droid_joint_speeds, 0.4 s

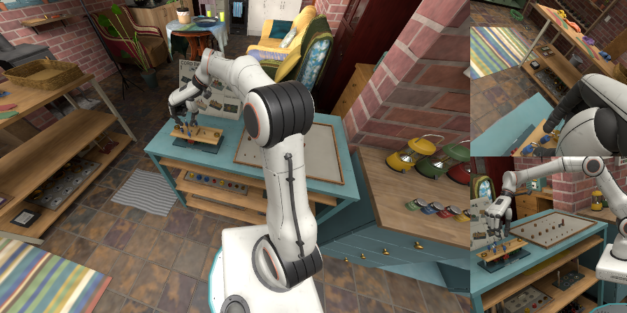R joints -16 26 78 21 78 -107, 625 321 165, 1 8 -100, 6 100 8, 13, tips 21 42 177, 22 90 178, 9 62 105, -14 57 94, -30 56 85. Torso joints 434. Base. Head -6 51. Camera 17 150 645, 62 -6 -78, -10 -100 0

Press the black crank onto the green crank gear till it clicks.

[0.21, -0.32, 0.39, 0.06, -0.15, 0.12, 0.83, 0.000, -0.004, 0.000, 0.000, 0.004, 0.001, 0.000, 0.000, 0.000, 0.000, 0.000, 0.000, 0.000, 0.000, 0.000, 0.000, 0.000, 0.000, 0.000, 0.00, 0.00]
